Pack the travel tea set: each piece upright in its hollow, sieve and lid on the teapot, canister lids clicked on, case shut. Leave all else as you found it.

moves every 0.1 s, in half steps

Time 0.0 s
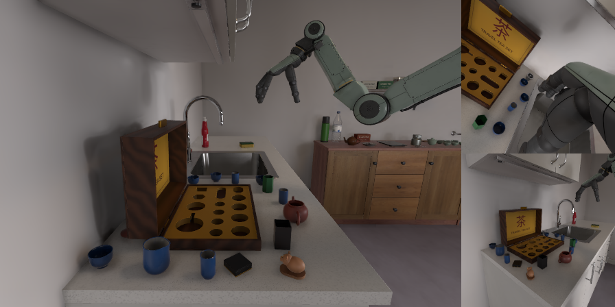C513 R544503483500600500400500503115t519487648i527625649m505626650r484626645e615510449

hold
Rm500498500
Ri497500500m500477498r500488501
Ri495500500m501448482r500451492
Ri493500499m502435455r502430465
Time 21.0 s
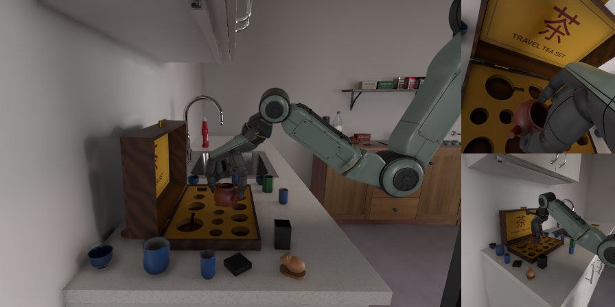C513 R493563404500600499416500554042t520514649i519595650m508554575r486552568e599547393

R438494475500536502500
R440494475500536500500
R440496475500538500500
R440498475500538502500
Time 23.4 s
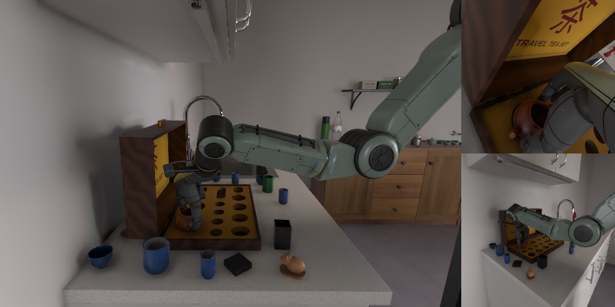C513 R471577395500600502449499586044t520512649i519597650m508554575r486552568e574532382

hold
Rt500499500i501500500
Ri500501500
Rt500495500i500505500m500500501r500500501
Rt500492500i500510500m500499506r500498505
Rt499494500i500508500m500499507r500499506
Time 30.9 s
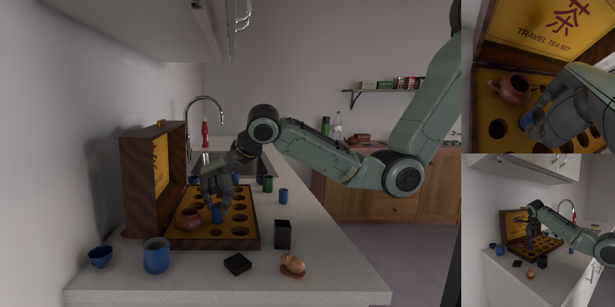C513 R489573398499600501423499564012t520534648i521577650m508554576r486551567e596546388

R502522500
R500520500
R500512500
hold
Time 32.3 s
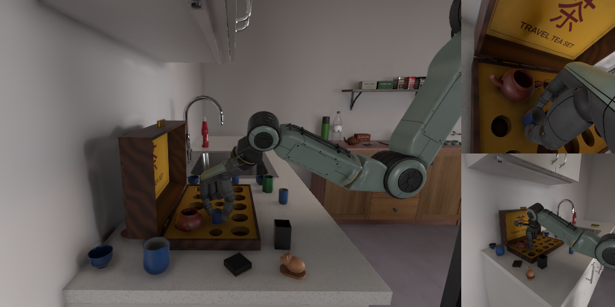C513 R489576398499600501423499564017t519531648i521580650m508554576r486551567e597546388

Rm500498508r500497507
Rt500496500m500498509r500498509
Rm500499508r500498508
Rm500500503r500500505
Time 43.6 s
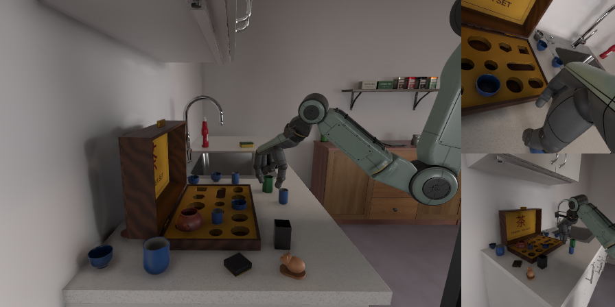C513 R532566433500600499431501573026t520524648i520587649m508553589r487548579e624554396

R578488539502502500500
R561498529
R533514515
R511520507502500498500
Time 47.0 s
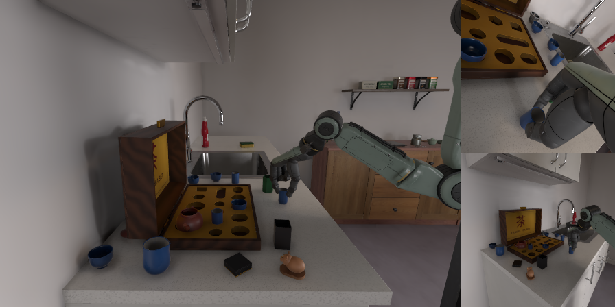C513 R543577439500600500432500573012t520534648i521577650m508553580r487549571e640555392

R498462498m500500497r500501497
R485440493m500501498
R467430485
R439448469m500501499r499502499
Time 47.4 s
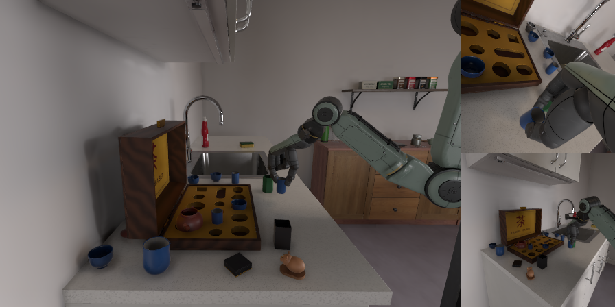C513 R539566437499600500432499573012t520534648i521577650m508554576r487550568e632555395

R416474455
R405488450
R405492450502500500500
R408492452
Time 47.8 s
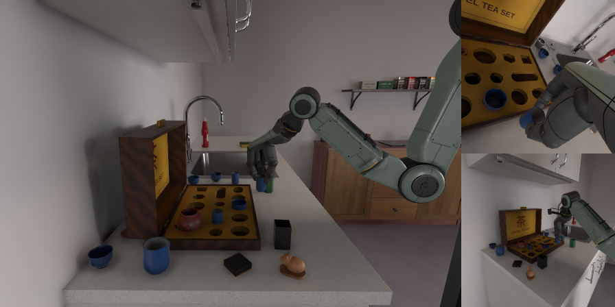C513 R520562427500600501432500573012t520534648i521577650m508554576r486552567e614552396

R408492452
R405492450
R408496452
R418512457
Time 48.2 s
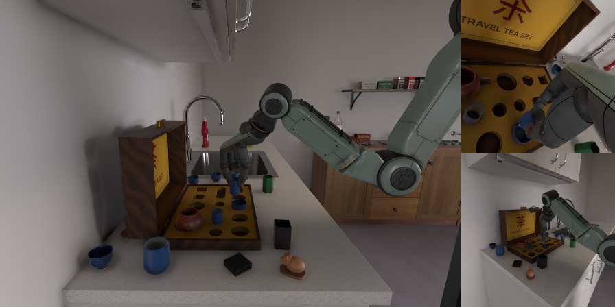C513 R501560417501600501432500573012t520534648i521577650m508554576r486552567e597546394

R433528464
R462534479
R488534495
R500522502
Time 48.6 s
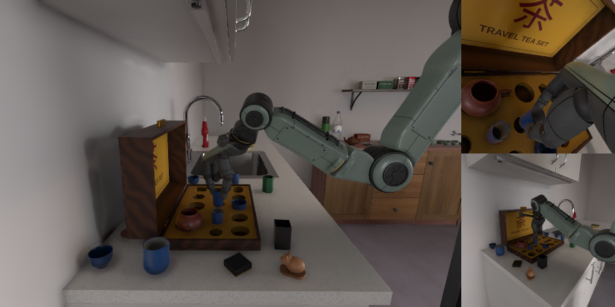C513 R489567411501600501432500573012t520534648i521577650m508554576r486552567e592544392

hold
hold
hold
R500510502
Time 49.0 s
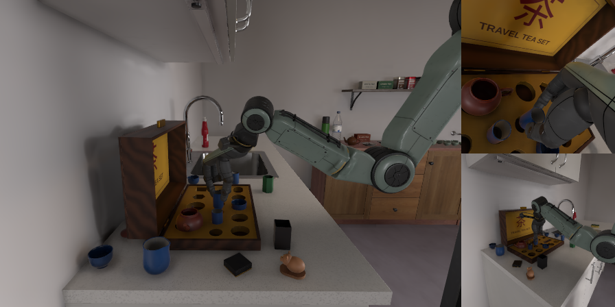C513 R489568411500600501432499573012t520534648i521577650m508554576r486552567e593544392

R500516502
R502518502498500502500
R500516500
R500518500
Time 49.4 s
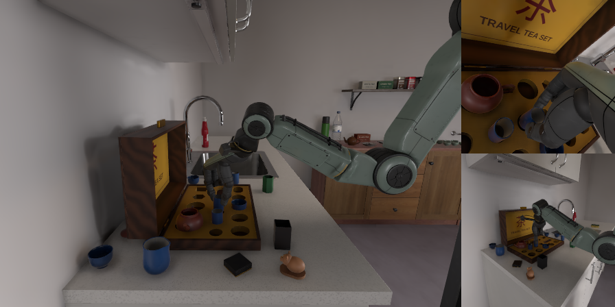C513 R489572411499600500432499573012t520534648i521577650m508554576r486552567e594545392

R500520500
R500520500
R500514500
R500508500
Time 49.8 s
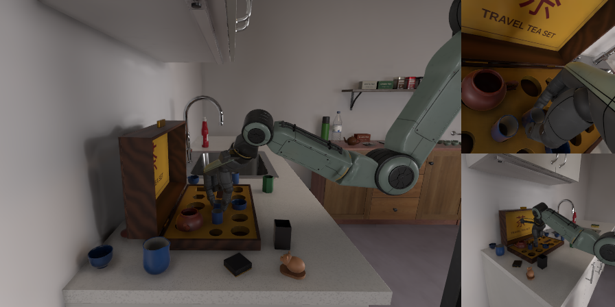C513 R489576411499600500432499573012t520534648i521577650m508554576r486552567e596546392

hold
Rt502511497i501489497
hold
Rt502508498i501492498
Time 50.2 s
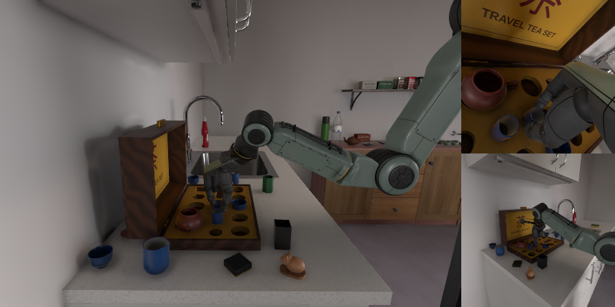C513 R489576411499600500432499573012t520535648i521577649m508554576r486552567e596546392

Rt500503500i500497500
Rt499500500i501500500
Rt499499500i500501500
hold
Rt500499500i500501500
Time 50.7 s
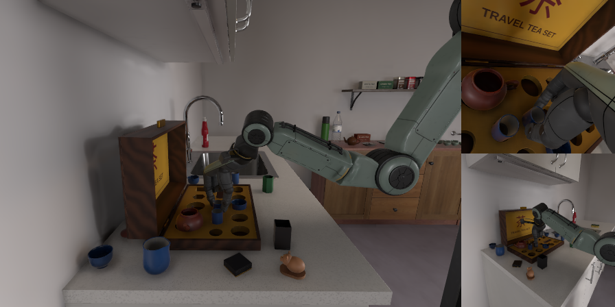C513 R489576411499600500432499573015t520533648i521579650m508554576r486552567e596546392

Rt500497500i500503500
Rt500493500i499507500m500499504r500498503
Rm500500507r501497507
Rm500500507r501497508
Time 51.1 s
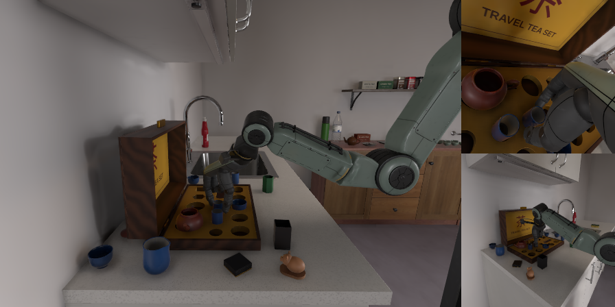C513 R489576411499600500432499573024t520527648i520586650m508553581r486550572e596546392

Rm500500507r501498508
Rm500500503
R500496500m500500503r500500504
R500482500m500500503
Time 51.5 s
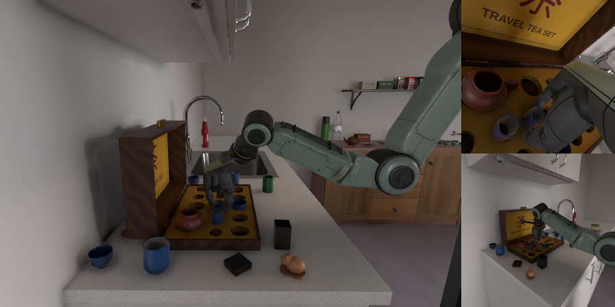C513 R489575411499600500432499573025t520526648i520586650m508553586r487548579e596546392

R500468502t500498500i500502500
R501462506t500494500i500506500m500500502
R499464516500500498500t500491500i500509500m500500502
R494476549500502498500t500490500i499510500
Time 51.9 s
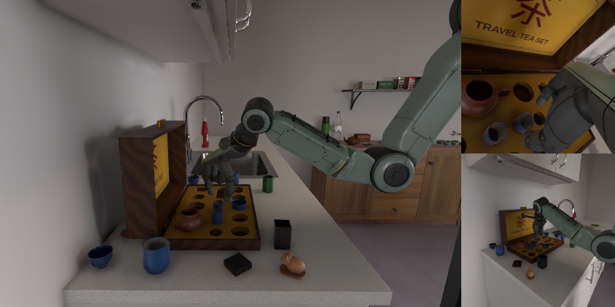C513 R489568414499600500432499573035t520519648i520593650m508553589r487549580e593544393

R491492583500504500500m500499501
R493500601500504500500
R491498605500504500500i500501500
R491500605500506500500
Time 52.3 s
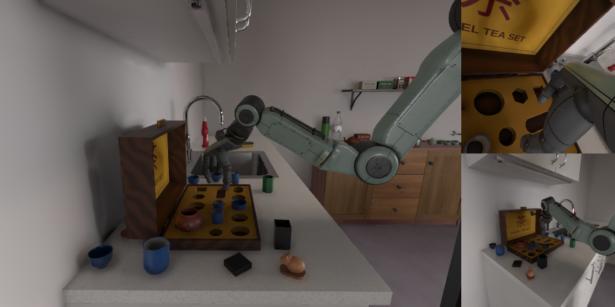C513 R487567436500600500434500575042t520514648i519598650m508552589r487549580e590542401

R491500605
R491500605502504502500
R491500605502506502500
R493500605500506500500
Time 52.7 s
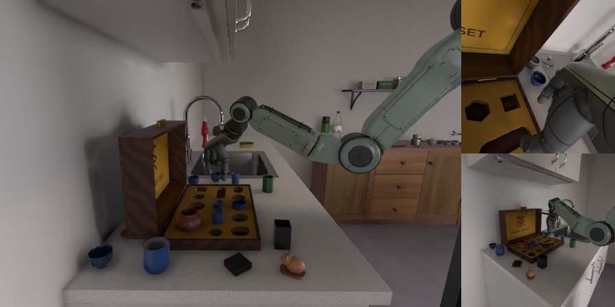C513 R485568460500600500437500578042t520514648i519598650m508552589r487549580e585538410

R491498605500506500500
R491498605
R491500603502504502500
R492500599502506502500
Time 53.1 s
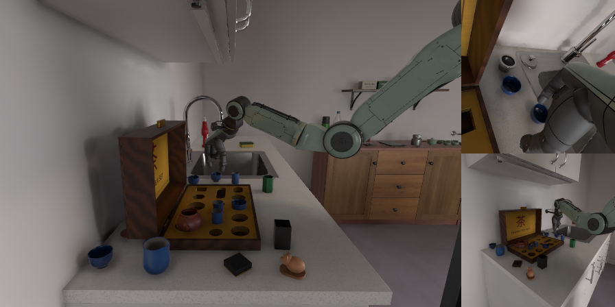C513 R483568483500600499440501580042t520514648i519598650m508552589r487549580e580531422

R492502589
R495514559502502502500
R496524526502502502500
R498518504
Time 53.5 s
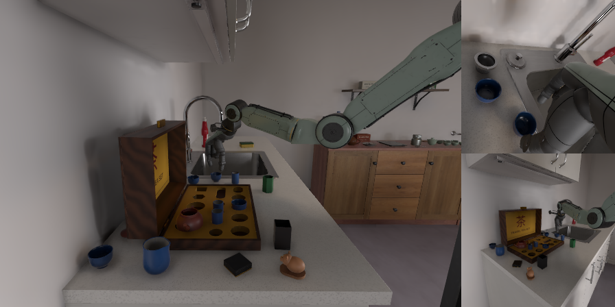C513 R482571495500600500441500581042t520514648i519598650m508552589r487549580e577525429

hold
hold
R500500500500500500500
hold
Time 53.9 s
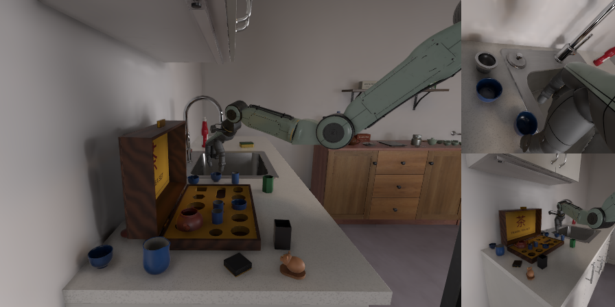C513 R482571494500600500441500581042t520514648i519598650m508552589r487549580e577526429

R500502500
R502512500
R502522500
R502528500
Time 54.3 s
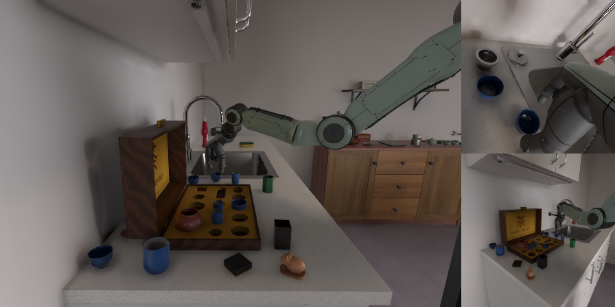C513 R482574494500600500441500581042t520514648i519598650m508552589r487549580e577526429

R502530500
R500526500
R500518500
R500508500
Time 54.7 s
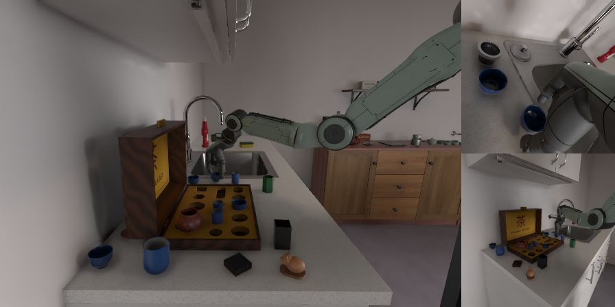C513 R482579494500600500441500581042t520514648i519598650m508552589r487549580e578526429

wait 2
Rt500502500i500498500
Rt500506500i500495500
Rt500509500i500491500
Rt500511500i500490500
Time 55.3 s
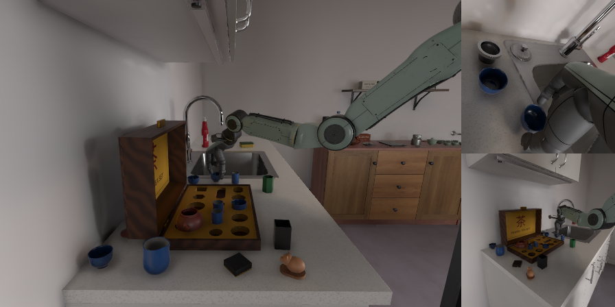C513 R482580494500600500441500581035t520519648i519594650m508552589r487549580e578527429

Rt500510500i501489500
Rt500509500i501489500
Rt500499500i500498500
Rt501503499i501494498m500500498r500500498
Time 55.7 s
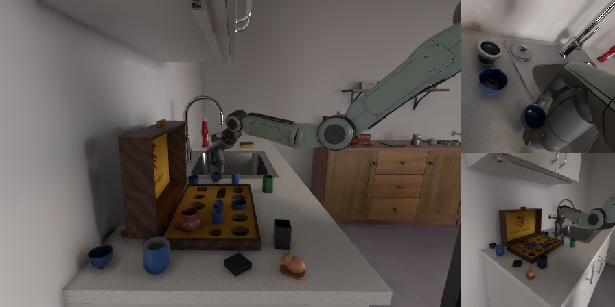C513 R482579494500600500441500581026t519524649i520587651m508552589r487549580e578527429

Rt501509498i501489497m500500496r500500496
Rt501512498i501489498
Rt501514498i501489498m500500496r500500496
Ri502488498m500500496r500500497
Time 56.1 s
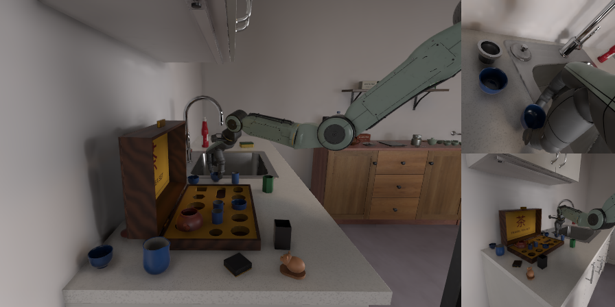C513 R482580494500600500441500581026t520524648i520586650m508552585r487549576e578527429

Rm500500496r500500497
Rm500500496r500500497
hold
R500496500m500500496r500501497
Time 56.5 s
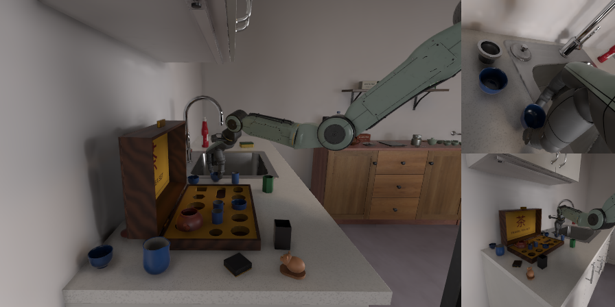C513 R482580494500600500441500581026t520525649i520586650m508552580r487549572e578527429

R500480500
R502460496m500501497r500501497
R507438483
R515430463m500502498r499501498
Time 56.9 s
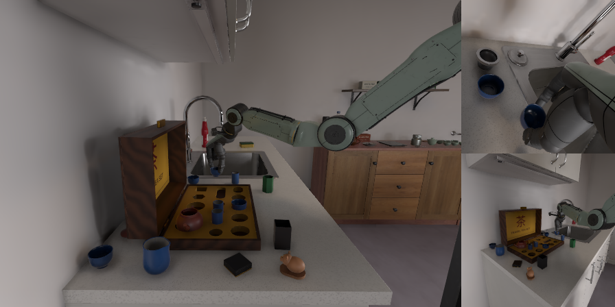C513 R483571493499600500441499581026t520525649i520586650m508553577r487550569e578527428

R524448434
R534476409
R539490398
R539494398498500498500
